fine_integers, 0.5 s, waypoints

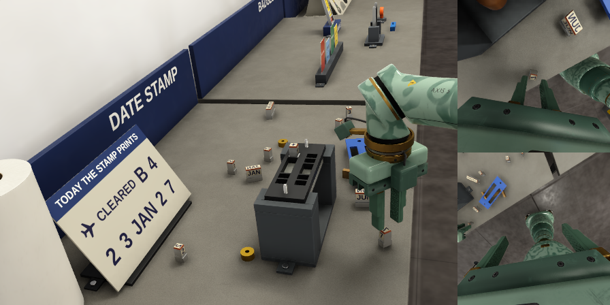R 411 19 363, 0 0 -100, 0 -100 0, 110. L 400 445 58, -1 1 -100, -50 -87 0, 26. Base. Camera 186 1045 535, 58 -66 -47, -79 -60 -14
41116,1885,36277,-31414,3,23,11000,39956,44537,5800,-30301,8101,148,2625,0,0,0

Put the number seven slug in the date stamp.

41123,1893,36268,-31413,2,18,11000,40349,44502,3459,-30404,8110,32,2625,0,0,0
